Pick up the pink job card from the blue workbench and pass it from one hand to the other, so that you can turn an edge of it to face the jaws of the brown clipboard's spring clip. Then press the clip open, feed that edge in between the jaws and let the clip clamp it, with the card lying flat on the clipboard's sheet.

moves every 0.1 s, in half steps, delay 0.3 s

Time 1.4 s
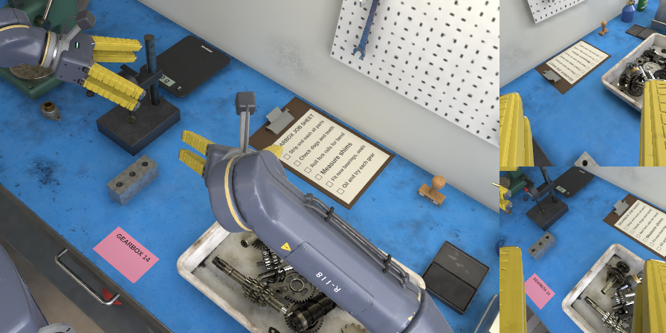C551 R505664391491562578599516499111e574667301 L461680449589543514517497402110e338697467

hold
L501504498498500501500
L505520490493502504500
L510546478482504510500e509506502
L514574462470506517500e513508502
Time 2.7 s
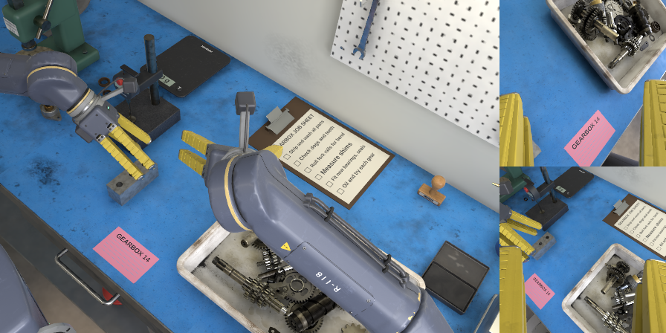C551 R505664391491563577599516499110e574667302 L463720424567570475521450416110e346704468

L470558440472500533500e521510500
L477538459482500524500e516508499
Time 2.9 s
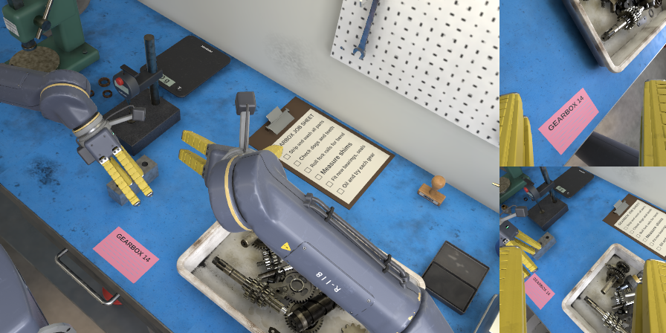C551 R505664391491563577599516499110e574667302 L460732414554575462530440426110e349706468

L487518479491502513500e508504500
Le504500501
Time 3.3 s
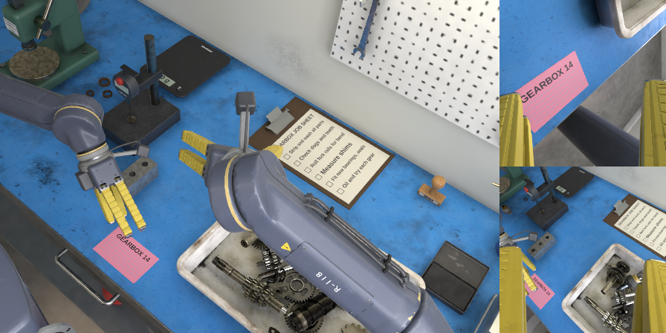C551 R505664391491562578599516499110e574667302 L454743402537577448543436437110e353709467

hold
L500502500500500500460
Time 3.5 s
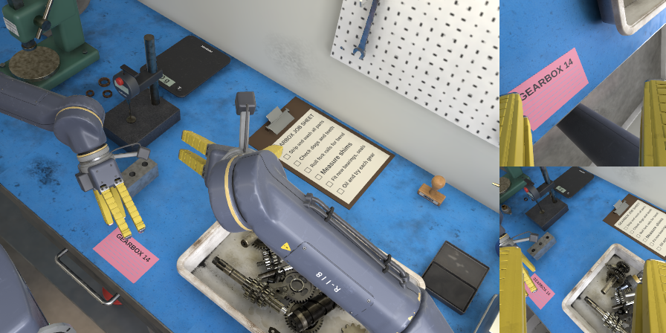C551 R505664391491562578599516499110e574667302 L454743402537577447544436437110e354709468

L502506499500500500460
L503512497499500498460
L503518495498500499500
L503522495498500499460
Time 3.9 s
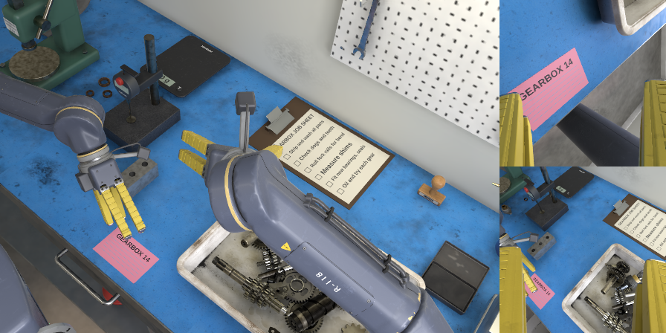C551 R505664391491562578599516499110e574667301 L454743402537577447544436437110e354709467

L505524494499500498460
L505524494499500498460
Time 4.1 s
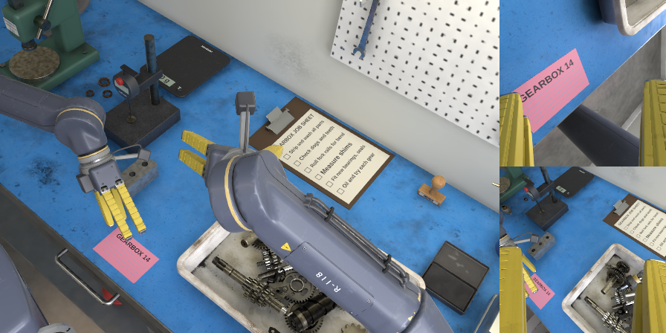C551 R505664391491562578599516499110e574667301 L454745402537576447543435437108e354710467

L505522494498500499460
L503522495498500499460
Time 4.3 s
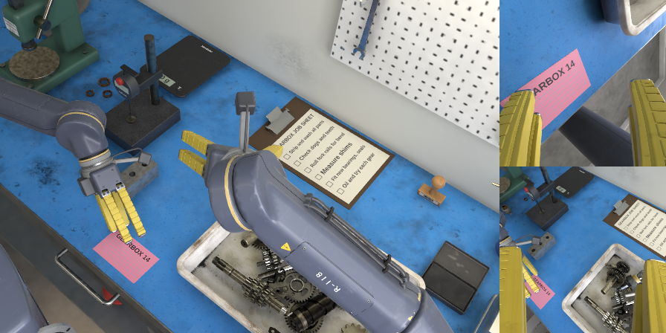C551 R505664391491562578599516499110e574667301 L454747401537576446543435438085e353712466

L503524495500498500460
L505522494500498500469
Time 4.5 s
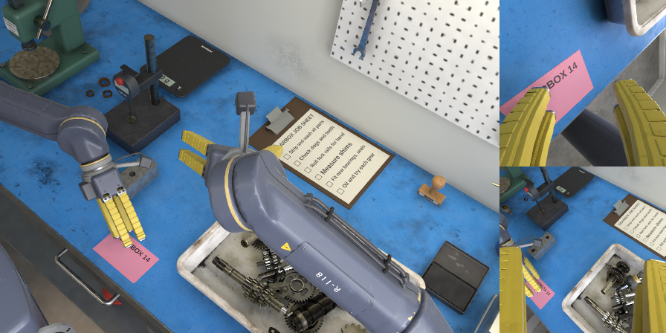C551 R505664391491562578599516499110e574667301 L455750400538575446543434438058e353713466

L505522494
L503524497499500498500
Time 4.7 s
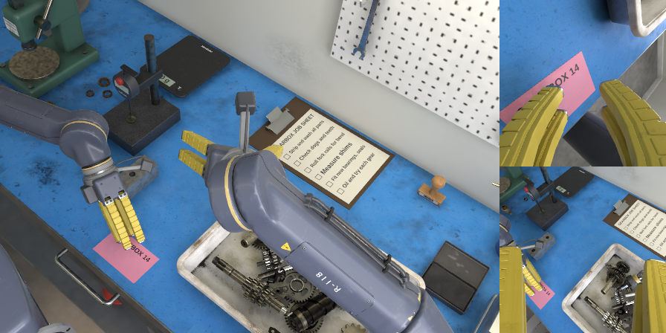C551 R505664391491562578599516499110e574667301 L455752400538574445542433439031e353715465

L499526498
L500524500
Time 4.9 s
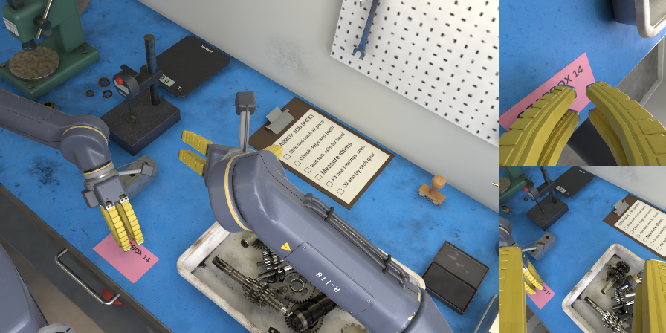C551 R505664391491562578599516499110e574667301 L456755399538574445543433439004e353716464

L500520500
L500514500
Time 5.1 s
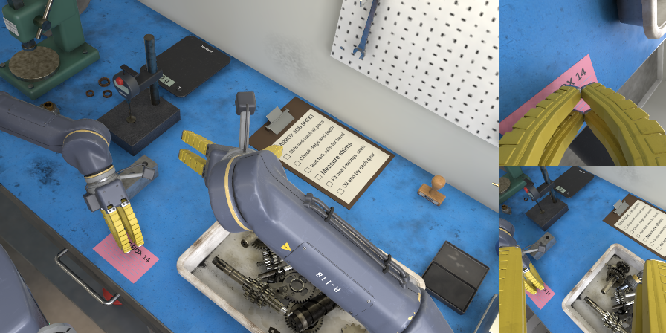C551 R505664391491562578599516499110e574667301 L456757399538574445542433439000e353718463

hold
hold
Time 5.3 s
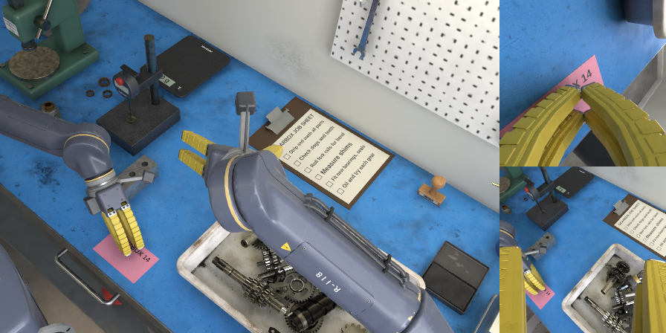C551 R505664391491562578599516499110e574667301 L456760399539574445542433439000e353719462

L495506497498508501500
L488506493498516501500
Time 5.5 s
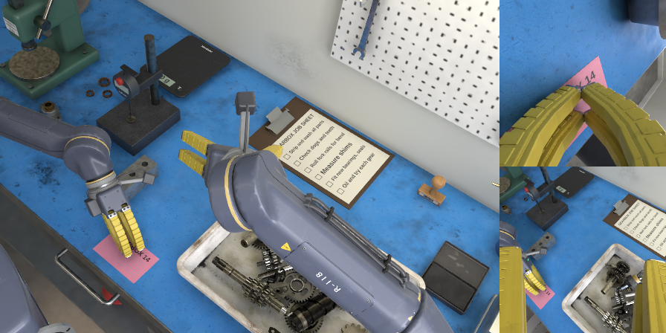C551 R505664391491562578599516499110e574667301 L456761399539574445542433439000e353720462

L481506487501524502500
L476506482501530502500
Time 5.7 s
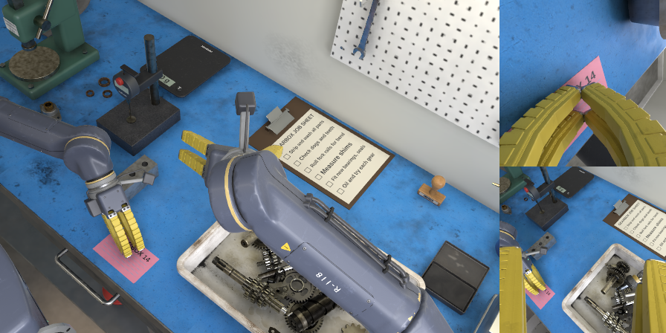C551 R505664391491562578599516499110e574667301 L456761399539574445542433439000e353719462

L473506481500534500500
L473506481500536500500
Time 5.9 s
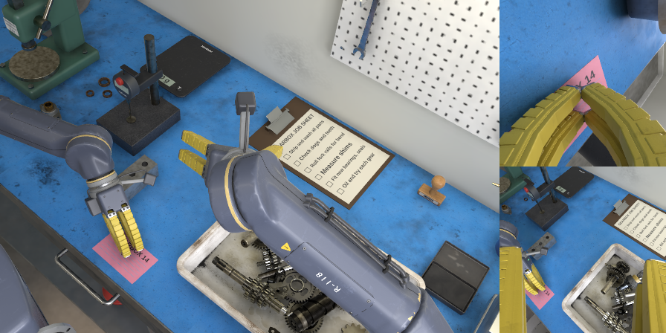C551 R505664391491562578599516499110e574667301 L455761398536573442538432437000e353719463

L473506481499536502500
L473506481499534502500
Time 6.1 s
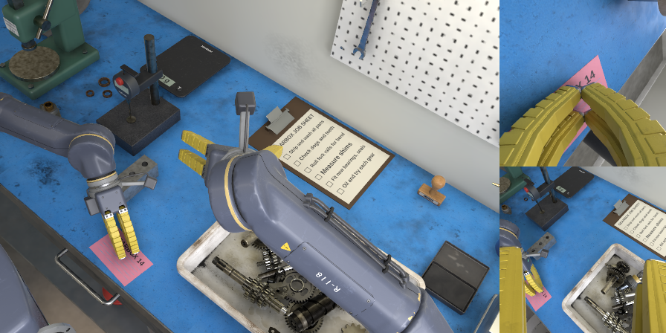C551 R505664391491562578599516499110e574667302 L453761397529574440532433433000e355718464

L472506481500534500500
L472506481500534500500
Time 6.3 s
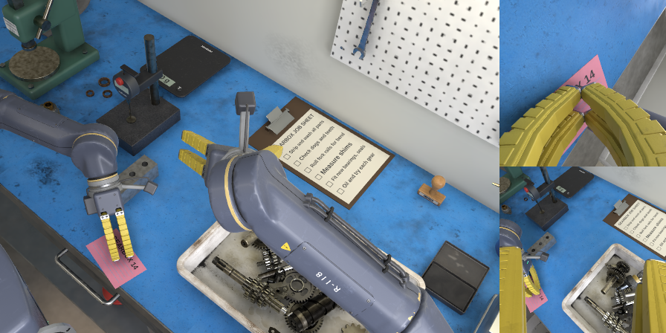C551 R505664391491562578599516499110e574667302 L450761395522574436523433430000e357716465

L479506485499528502500
L484506488498520501500
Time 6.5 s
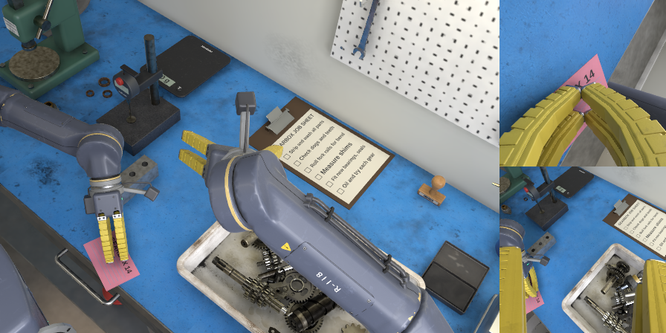C551 R505664391491562577599516499110e574667302 L448761393513574434514433427000e360715466

L489498491495506497500
L494488493492490494500
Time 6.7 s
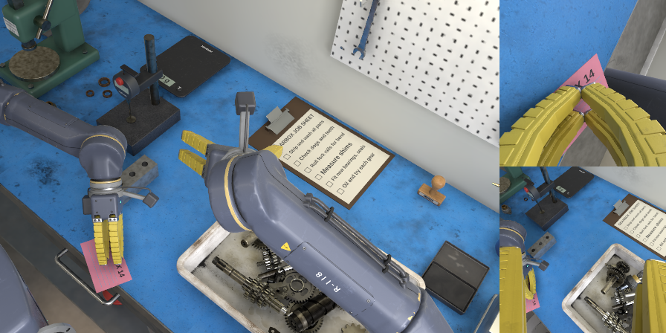C551 R505664391491562578599516499110e574667302 L445761391506574433505433426000e363714467

L497478497489476491500
L495474497488470487500
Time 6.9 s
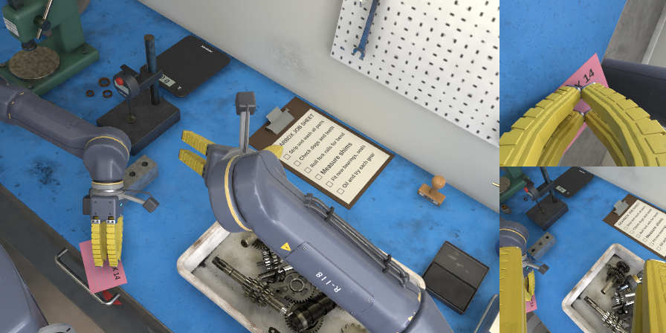C551 R505664391491562578599516499110e574667302 L444761390501574433500433426000e365714467

L486484496485468486500
L480494496485466486500
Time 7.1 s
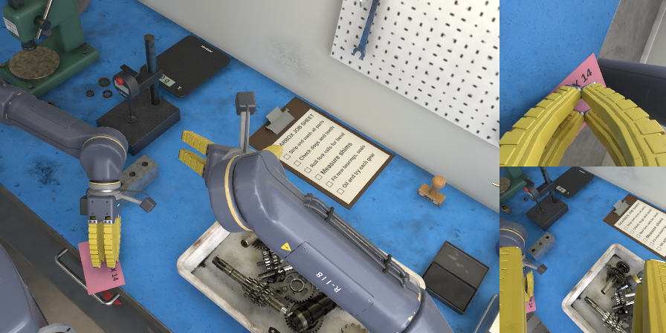C551 R505664391491562578599516499110e574667301 L443760390504572431500431428000e362714466

L477498494486464488500e401496469
L479500494488466487500
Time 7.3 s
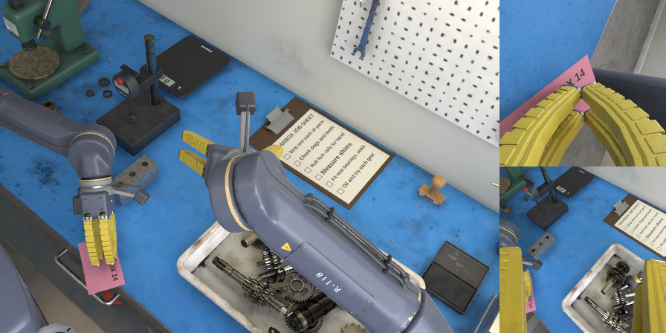C551 R505664391490562578599516499110e574667301 L442757389518567428506427432000e349716463

L479500494487466485500
L477500494485466486500
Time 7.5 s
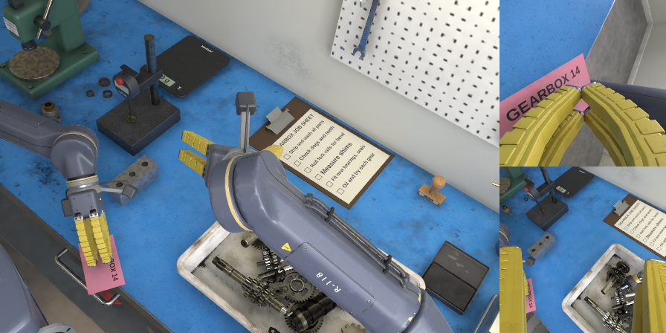C551 R505664391490562578599516499110e574667301 L440756389528564428510424436000e343716461

L477500494485466486500
L479498494487466485500
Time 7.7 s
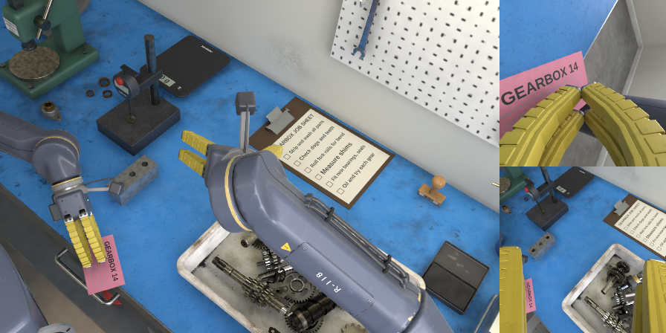C551 R505664391490562578599516499110e574667301 L438756388540559429514420441000e334715458

L483498491487466485500
L486500489485468484500
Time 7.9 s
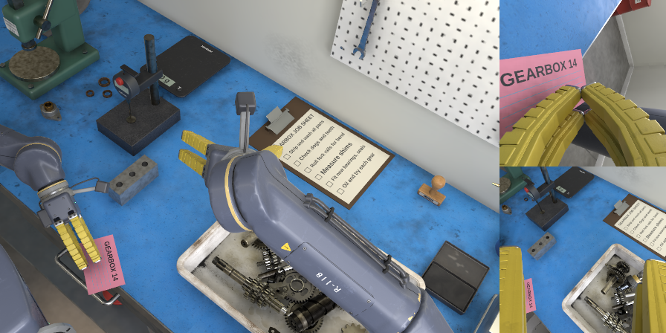C551 R505664391490562578599516499110e574667301 L436756388551553432517416448000e324714454

L490500488485468484500
L490500488485468486528
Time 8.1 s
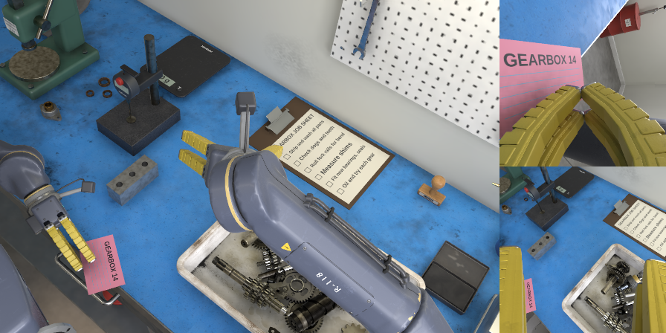C551 R505664391490562578599516499110e574667301 L433756387562546437518413454000e316712450

L492498488488472487500e474502476
L493500492491478490500e496492501
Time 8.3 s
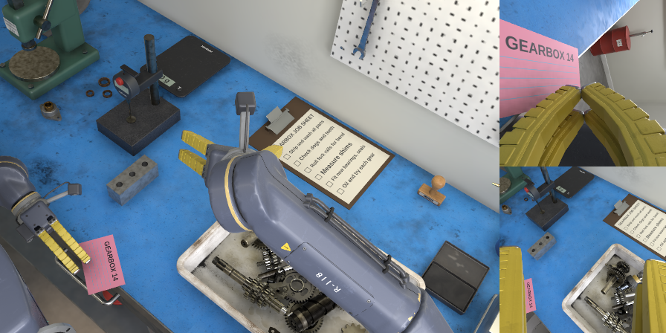C551 R505664391490562578599516499110e574667301 L432756386572539443518410461000e310711446

L494500493491482490500e505490509
L493498492490478488500
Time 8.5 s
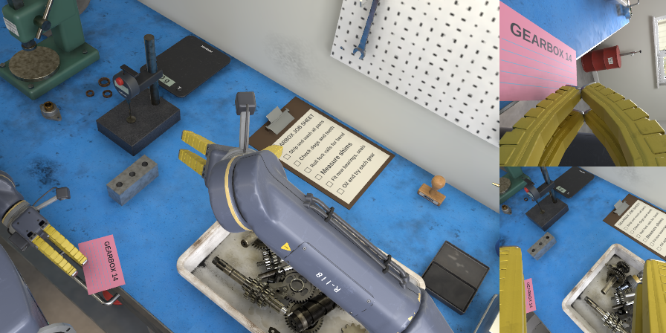C551 R505664391490562578599516499110e574667301 L431756384581532450518407469000e306711442

L490498488488474487500
L490502488485470486500
